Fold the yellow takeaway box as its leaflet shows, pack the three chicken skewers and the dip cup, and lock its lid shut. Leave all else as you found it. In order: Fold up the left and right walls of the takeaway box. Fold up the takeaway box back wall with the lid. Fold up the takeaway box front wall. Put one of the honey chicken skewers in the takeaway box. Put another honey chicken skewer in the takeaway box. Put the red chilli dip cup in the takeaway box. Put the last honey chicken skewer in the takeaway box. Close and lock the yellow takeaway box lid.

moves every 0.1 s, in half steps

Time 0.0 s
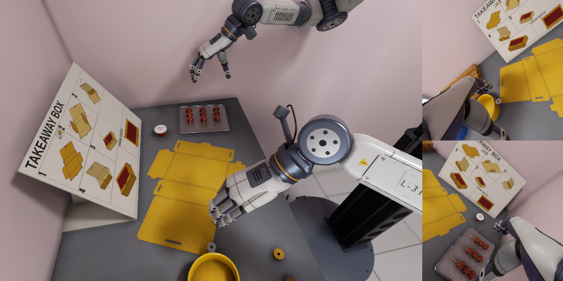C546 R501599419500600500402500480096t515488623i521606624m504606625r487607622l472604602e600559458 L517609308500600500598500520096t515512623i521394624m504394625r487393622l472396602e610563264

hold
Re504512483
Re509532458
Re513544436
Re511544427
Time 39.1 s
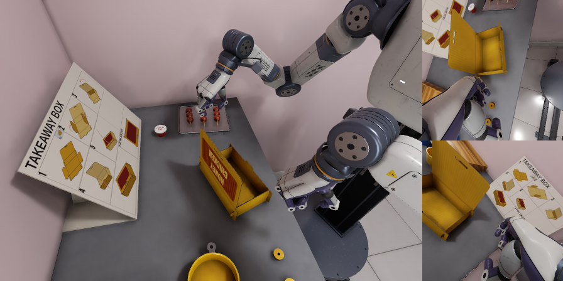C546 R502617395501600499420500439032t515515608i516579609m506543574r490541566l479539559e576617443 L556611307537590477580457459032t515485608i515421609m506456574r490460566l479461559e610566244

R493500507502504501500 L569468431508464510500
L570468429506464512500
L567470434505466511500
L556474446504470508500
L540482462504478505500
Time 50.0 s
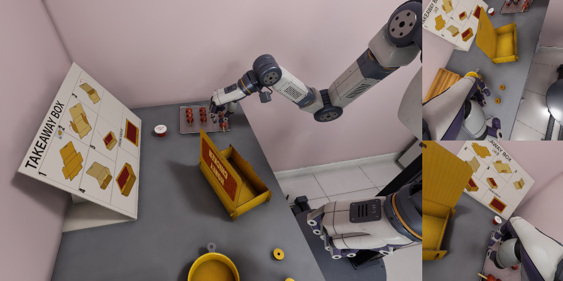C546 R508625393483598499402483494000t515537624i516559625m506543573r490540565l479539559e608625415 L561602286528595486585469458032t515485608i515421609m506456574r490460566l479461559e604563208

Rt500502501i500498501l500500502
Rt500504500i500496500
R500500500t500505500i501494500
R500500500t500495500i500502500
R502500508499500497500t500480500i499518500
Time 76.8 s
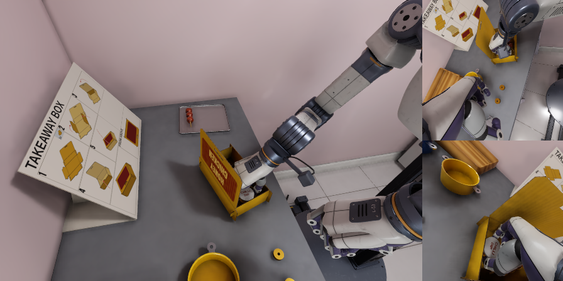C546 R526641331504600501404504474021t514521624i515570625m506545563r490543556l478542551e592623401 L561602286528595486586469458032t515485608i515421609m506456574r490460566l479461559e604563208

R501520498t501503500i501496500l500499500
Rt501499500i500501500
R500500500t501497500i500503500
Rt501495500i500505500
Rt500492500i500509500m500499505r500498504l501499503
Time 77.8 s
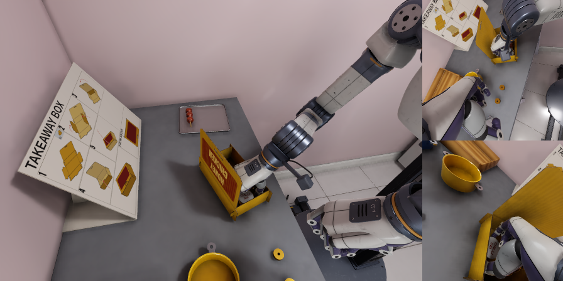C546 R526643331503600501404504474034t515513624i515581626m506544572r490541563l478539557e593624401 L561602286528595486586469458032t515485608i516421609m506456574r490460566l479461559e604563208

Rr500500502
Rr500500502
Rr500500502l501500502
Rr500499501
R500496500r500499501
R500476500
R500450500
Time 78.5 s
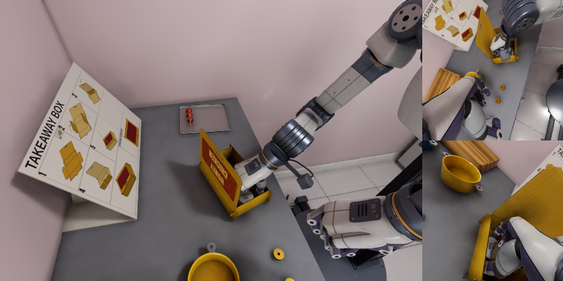C546 R526642331503600501404504474034t515513624i515581626m506543574r490540566l479539560e592624401 L561602286528595486586469458032t515485608i516421609m506456574r490460566l479461559e604563208

R499428502
R495420507t500505500i500495500
R482432534
R467456565500502500500t500505500i500495500
R458480590500504500500t500504500i500496500
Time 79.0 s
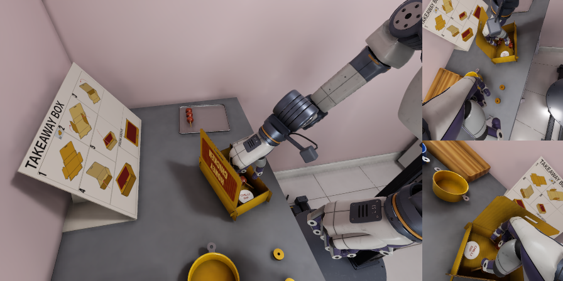C546 R524626335503600501404503474028t515517624i515576626m506543574r490540566l479539560e585620401 L561602286528595487586469458032t515485608i515421609m506456574r490460566l479461559e604563208

R454492599500504500500t500503500i500495499r500500499
R453498601500504500500i500499500r500501500
R451498602501504503500t500504499i500495499r500500499l500500499
R453498601501504503500t499500500i500501500r500500501l500499500
R451498602
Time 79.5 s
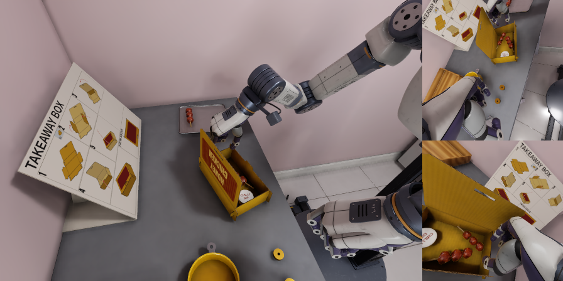C546 R510624363502600501403502478020t515522624i515571625m507543574r490540566l479539559e586616417 L561602286528595486586469458032t515485608i516421609m506456574r490460566l479461559e604563208

R453498601500504500500
R453498601499506502500t500499500
R451498600l500501500
R451498600501504503500r500500499
R453498601
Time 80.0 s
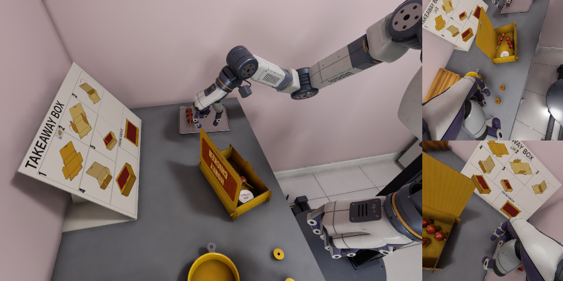C546 R497623390501600500402501481023t515520624i515573625m507543574r490540566l479539560e586610430 L561602286528595486586469458032t515485608i515421609m506456574r490460566l479461559e604563208

R454498599502504501500
R453498601501506503500
R451500600
R453510596500504500500
R459520588500504500500
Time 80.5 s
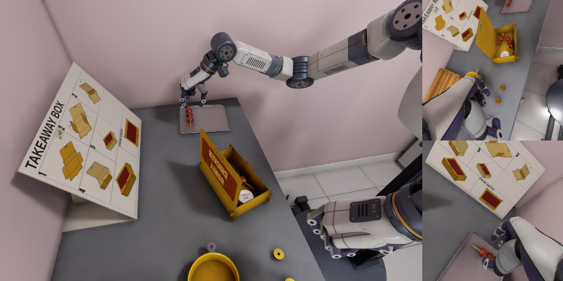C546 R484624415501600500401501484023t515520624i515573625m507543574r490540566l478539560e583603437 L561602286528595486586469458032t515485608i515421609m506456574r490460566l479461559e604563208

R470534564
R483536539
R493526517
hold
hold
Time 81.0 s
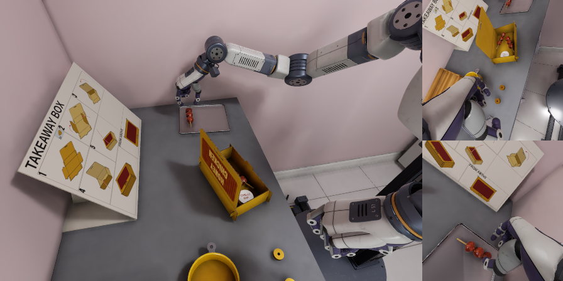C546 R480630425501600500401501485023t515520624i515573625m507543574r490540566l478539560e582602437 L561602286528595486586469458032t515485608i515421609m506456574r490460566l479461559e604563208

hold
R500520500500502500500
R500542500500504500500
R501554498500504500500
R501552498
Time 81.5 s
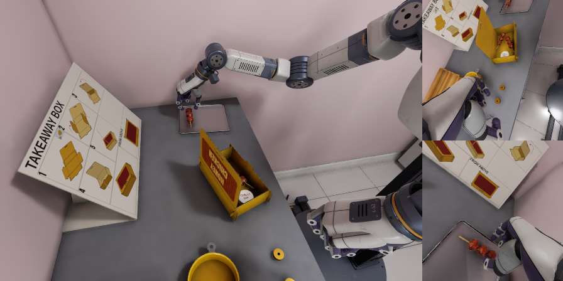C546 R480636425501600500401501487023t515520624i515573625m507543574r490540566l478539560e583604436 L561602286528595486586469458032t515485608i515421609m506456574r490460566l479461559e604563208

R502548501t500504500i500496500l500500499
R500540500t500503500i500498500l501500500
R500524500t500505500i500496500
Rt500499500i500501500
Rt500504499i500495499m500500499l500500499
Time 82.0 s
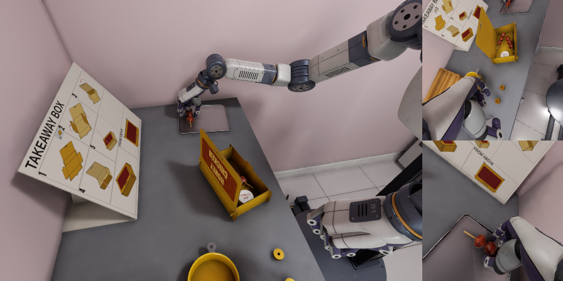C546 R480645425500600500401500488018t515524624i515570625m507543574r490540566l479539560e585606434 L561602286528595486586469458032t515485608i516421609m506456574r490460566l479461559e604563208

R500502500500502500500t500503500i500496500m499500500l500499500
Rm500500501
Rt500502501i500497501l500500501
Rt500503500i500496500
Rt500504500i500495500
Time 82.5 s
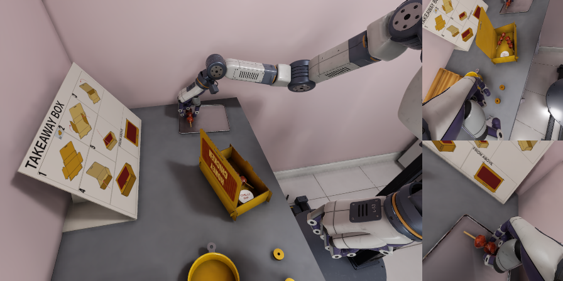C546 R480645425500600500401500488012t515527624i515566626m507543575r490540566l479539560e585606434 L561602286528595486586469458032t515485608i516421609m506456574r490460566l479461559e604563208

Rt500502500i500494500
Rt501504499i501494499m500500499l500500499
Rt501510498i502490497m500500497r500500498l500500497
Rt501515496i502486495r500500497l501500497
Rm500500497r500500497
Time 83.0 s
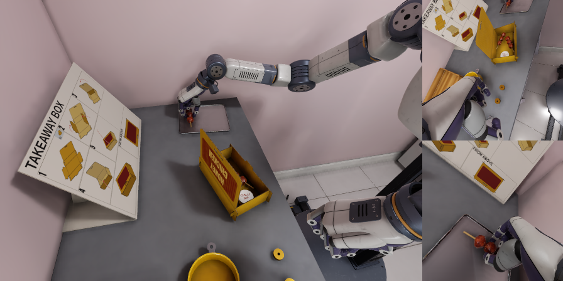C546 R480645425500600500401500488009t515529624i515563625m507543572r490540563l479539557e585606434 L561602286528595486586469458032t515485608i516421609m506456574r490460566l479461559e604563208

Rt501515496i502486496m500500497r500500497l501501497
Rm500500497r500500497
Rm500500497r500500497l500500498
R500498500m500500497r500500497l500500498
R500478500
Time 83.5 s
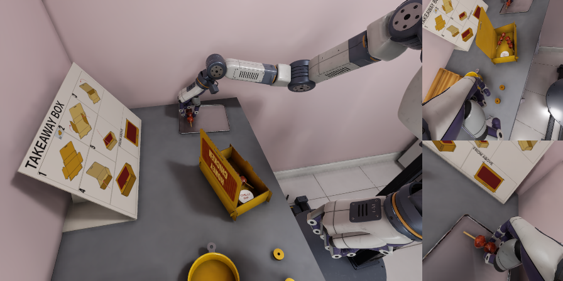C546 R480645425501600500401500488009t515529624i516564626m507543567r490540559l479540554e585606434 L561602286528595486586469458032t515485608i515421609m506456574r490460566l479461559e604563208

R500452500m500500497r500501498l500501498
R499426497
R502418489501500503500m500500497r499501498l500501498
R513426467499500504500
R526446440498498506500
